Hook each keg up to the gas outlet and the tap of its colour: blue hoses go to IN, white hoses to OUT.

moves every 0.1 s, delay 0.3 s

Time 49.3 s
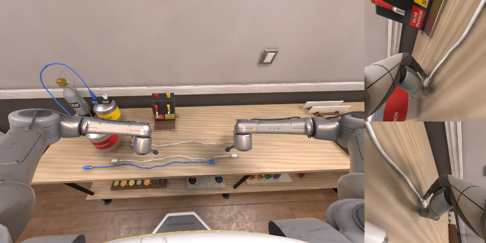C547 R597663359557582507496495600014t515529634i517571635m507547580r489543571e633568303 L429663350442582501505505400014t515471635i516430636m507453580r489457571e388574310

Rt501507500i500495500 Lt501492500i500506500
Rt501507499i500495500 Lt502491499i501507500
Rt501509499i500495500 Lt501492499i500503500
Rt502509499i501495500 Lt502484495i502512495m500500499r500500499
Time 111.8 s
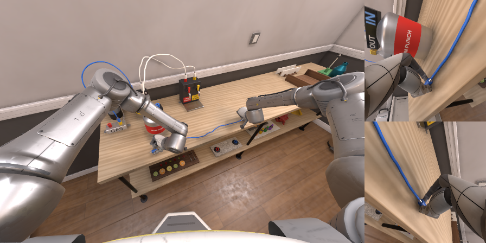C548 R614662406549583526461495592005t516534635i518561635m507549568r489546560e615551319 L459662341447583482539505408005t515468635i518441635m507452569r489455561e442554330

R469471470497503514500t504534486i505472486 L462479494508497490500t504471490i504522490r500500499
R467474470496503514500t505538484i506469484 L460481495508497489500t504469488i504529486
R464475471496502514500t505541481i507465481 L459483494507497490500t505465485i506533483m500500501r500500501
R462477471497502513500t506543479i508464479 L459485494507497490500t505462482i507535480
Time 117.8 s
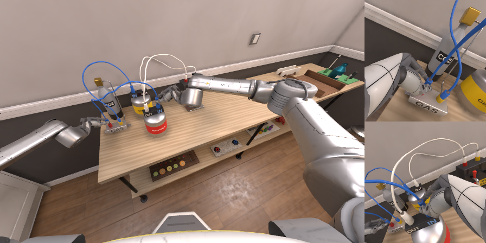C548 R469604386415552504503498600005t516534635i520562636m507549567r489547560e592562332 L379644381550557565580497440005t516466635i519439636m507451567r489453560e355584254

Rt502521493 Lt507479493
Rt503521493 Lt507479493
Lt507479493
Lt507479493
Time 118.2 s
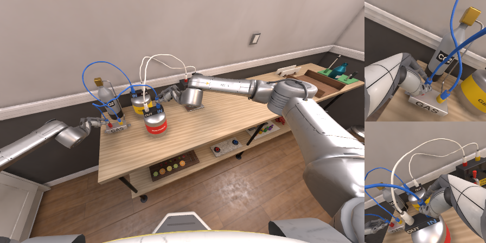C548 R469604386415552504503498600005t516535635i520562636m507549567r489547560e592562332 L379644381550557565580497440005t516466635i517438636m507451567r489453560e355584254

Lt507479493
Lt507479493
Lt507479493
Lt507479493
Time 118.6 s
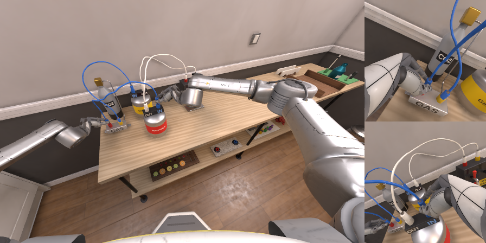C548 R469604386415552504503498600005t516535635i520562636m507549567r489547560e592562332 L379644381550557565580497440005t516466635i517438636m507451567r489453560e355584254

Lt507479493
R501500498499500499500 L502499499501500501500t507479493
R501500499496500498500 L502499499502500503500t507479493
R501501499495500497500 L501500499502500503500t506479493e505516497
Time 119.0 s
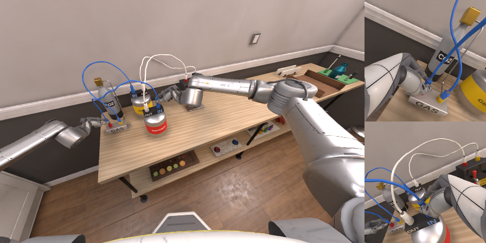C548 R469604386415552504503498600005t516535635i520562636m507549567r489547560e592562332 L379644381550557565580497440005t516466635i517438636m507451567r489453560e355584254

R501502499495500497500t505523492i501478490 L501502499502500502500t506479493e506517497
R501502499496500498500t505521493i500480491 L501503499502499502500t506479493e505514499
R501503499t506521493 L501503499t506479493e504510500
R501504498t506521493i501481492 L502503499500500500500t506479493e504509501
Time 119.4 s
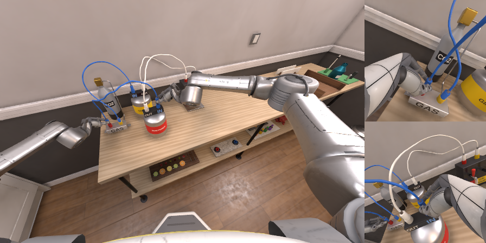C548 R469605386417555501503503600005t516535635i520562636m507549567r489547560e590558333 L379644381549557566580501440005t516466635i517438636m507451567r489453560e356587252

R501505498t506523492i504479491 Lt507477492i504522491e504508501
R501505498t506527490i505475489 L501503499t507473490i505526489
Rt507530488i506472487 Lt507469488i504530486
Rt507534486i507468484 Lt508466485i505533482
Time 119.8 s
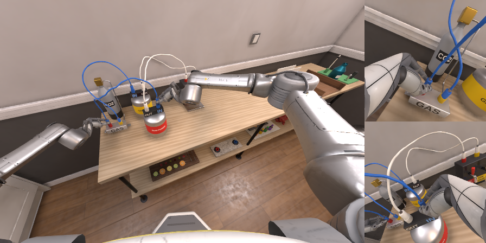C548 R469605387417556500503506600005t516535635i517562635m507549567r489547560e589556333 L379645381548557567580502441005t516466635i518438636m507451567r489453560e357592251

Rt507537483i507465481 Lt508463483i508536480
Rt508541480i509462478 Lt509459480i509539477
Rt508541480i508462478 Li509539477
Rt508540480 Li509538478
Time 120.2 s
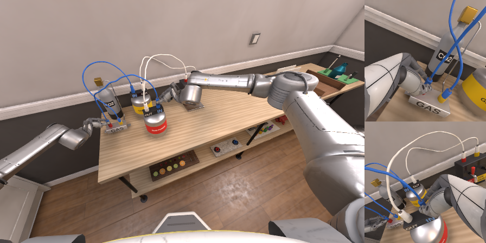C548 R469606387417556500503506600004t516535635i517562635m507549567r489547560e589556334 L379646381548557567580502441005t516466635i517439636m507451567r489453560e358593251

hold
R500504498 L501502499
R500506498 L501504499
R500509499 L501507499e505509501
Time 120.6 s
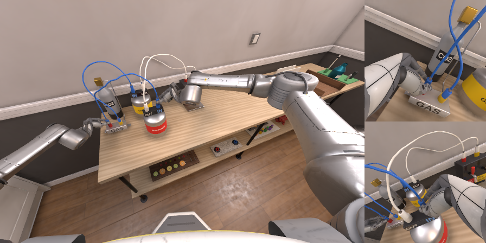C548 R469606387417556499503506600004t516536634i518562635m507549567r489547560e589556334 L379646381548557567580502441004t516465634i517438636m507451567r489453560e358593251

R499512499 L501510499e506512501
R499513499 L501511500e506511502
R498516500 L501514501e507512503
R498519501t505540480 L500516502t508461481e507512503
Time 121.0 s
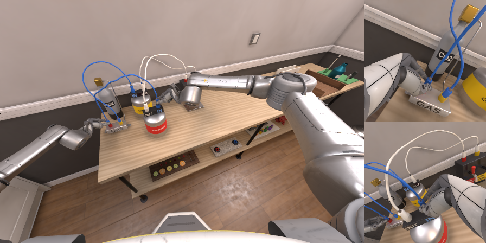C548 R468607387417555499503506600004t516536634i518562635m507549567r489547560e588557334 L379647382548557567580502441004t516465634i517438636m507451567r489453560e358594251

R498520501t505540480 L500517502t505460480i508540477e507512502
R497518502t505541480 L500517502t505460480
Rt505541480 Lt505460480i508539477
Rt505541480 L500514503t505460480
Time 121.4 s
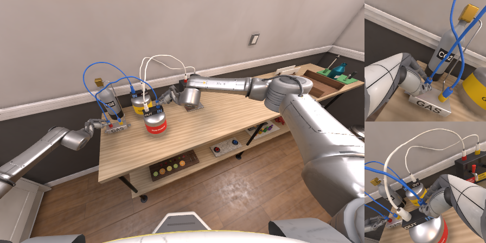C547 R467609388416555500503505600004t516536634i518562635m507549567r489547560e587559336 L378649383548556567580503440004t516465634i517438636m507451567r489453560e359598253

Rt505541480 Lt505460481
Rt505541480 Lt505460480
Rt505541480 Lt505460480
Rt505541480 Lt505460480
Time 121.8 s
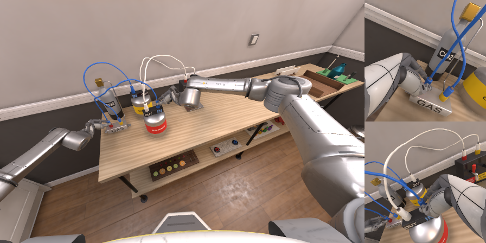C547 R467609389416555500503505600003t516536634i518562635m507549567r489547560e586560336 L378649384548556568580503441004t516465634i518439636m507451567r489453560e360599254

Rt505541480 Lt505460480
Rt505541480 Lt505459480
R498515502t505541480 L500512502t505459480
R499509501t505541480 L501507501t505459480
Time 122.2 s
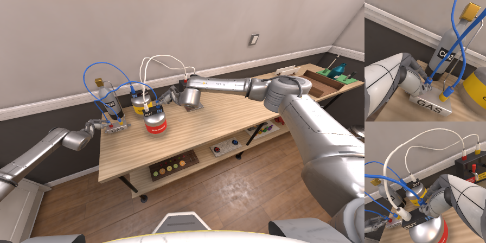C547 R467609389416555500503505600003t516536634i518562635m507549567r489547560e586560336 L378649384548556568580503441004t516465634i518439636m507451567r489453560e360599254

R499503500t505541480 L501502500t505460480
R500499499t505541480 L501498499t505460481
R501496498t503530488i504472487 L501495499t503470488i505529486
R501496498t501509497i501491497 Lt501491498i501509497
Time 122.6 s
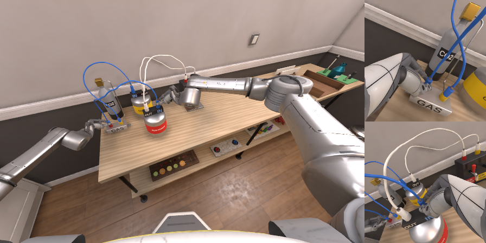C547 R468609388417555499503506600004t516536634i518562635m507549567r489547560e587559335 L378649383548556567580502441004t516465634i518439636m507451567r489453560e360599252

R501496498t500500499i500501500 Lt500499500i500499500
Rt500500499 L502496498t500500499
Rt500501500i500501500 Li500499500
Rt500501500 Lt500500499
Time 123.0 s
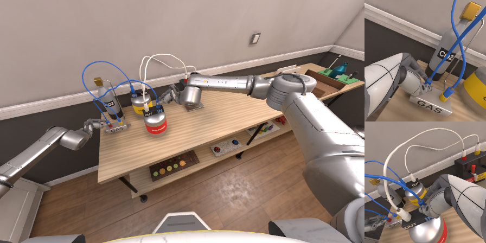C548 R469608386417556499503506600006t516534635i518562635m507549567r489547560e589557333 L379648381548557567580502441006t516467635i517438636m507451567r489453560e360598249

Rt500498500i500502499 Lt500502500i500498500
Rt499495499i499507499m500500502r500498503 Lt499505500i499492499m500500502r500502504
Rt499496500i498508500m500499508r500499505 Lt499504500i499491498m500503505r500501505
Rt500498500i499504500m500499506r500499506 Lt500501500i499495499m500501505r500501506
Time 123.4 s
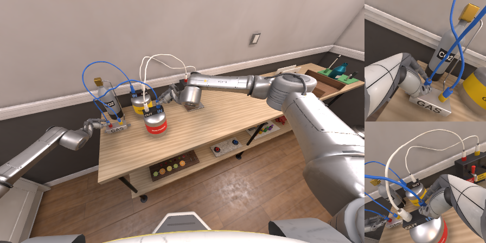C548 R469607386417556499503506600008t516533634i518565636m507549567r489547560e589557333 L379647381548557567580502441009t516468634i517436636m507451567r489453560e360598249

Rt500498500i500503500r500499506 Li500498500m499501508r500501506
R502500499t499496500i500505500m500498504r500499505 L500499498t500503500i500496501m499500507r500501505
R504499499t499492500i500508500m499498504r500498504 L499499497t499507500i500493500r500502504
R507499498i500507500m499499504 L497498493t499508500i500492500
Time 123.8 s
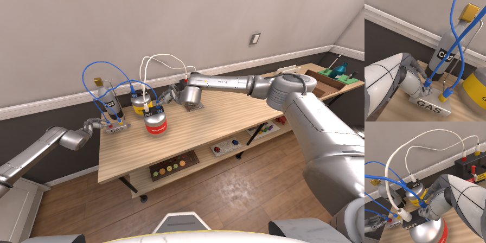C548 R469607386417556499503506600015t515529634i517572635m507547574r489545566e589557333 L379647381548557567580502441015t515472634i516428635m507453572r489455566e360598249

R511498498m500501503 L495497488m500500502
R517496496 L491495482
R522493493 L488492476
R527490489m500501501 L487489468
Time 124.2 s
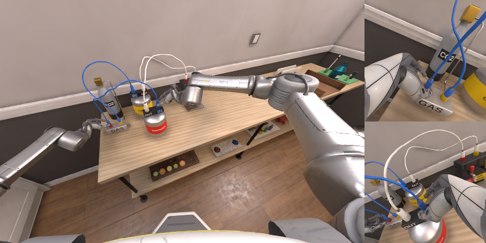C548 R470607386417556499503506600025t514521634i517580635m506546578r489543571e590557333 L378647379548557567580502441025t514478634i517420635m506453578r489457571e360597248

R530487485e527483490 L486487463
R529485481e527482489 L487485461
R525484480e524486488 L490484462
R520486482 L493486469
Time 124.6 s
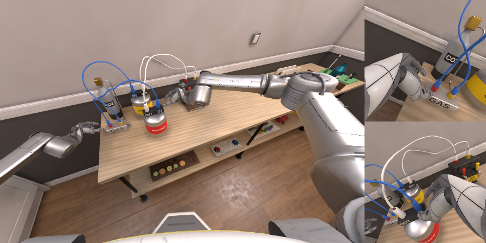C548 R480604383417556500504506600027t514521634i517581635m507547580r489543571e599554330 L372643367548557567581502441027t514480634i517419635m507453580r489457571e356592238

R515490485 L495490477
R509494491 L497494486e499496488
R504496496 L499496493e501502493
R502498498 L500498497
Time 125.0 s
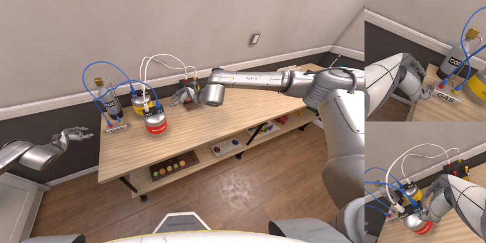C548 R490598376417556500504506600028t514520634i517581635m507547580r489543571e610549325 L367638353548557567581502441027t514480634i517419635m507453580r489457571e352583225

hold
hold
hold
hold
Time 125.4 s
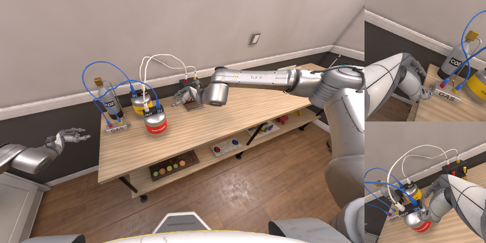C548 R492597374417556499503506600028t514520634i517581635m507547580r489543571e613547323 L367637351548557567580502441027t514480634i517419635m507453580r489457571e352582220

hold
hold
hold
hold
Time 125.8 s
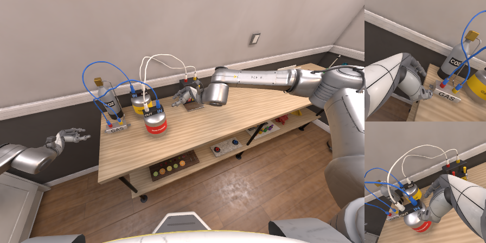C548 R492597374417556499503506600028t514520634i517581635m507547580r489543571e613547323 L367637350548557567580502441027t514480634i517419635m507453580r489457571e352582220

hold
hold
hold
hold
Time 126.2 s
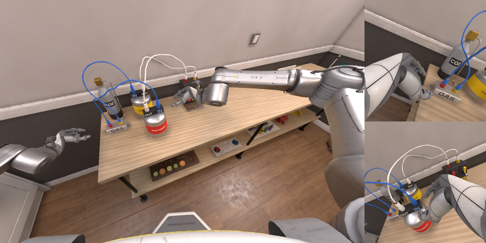C548 R492597374417556499503506600028t514520634i517581635m507547580r489543571e613547323 L367637351548557567580502441027t514480634i517419635m507453580r489457571e352582220

done
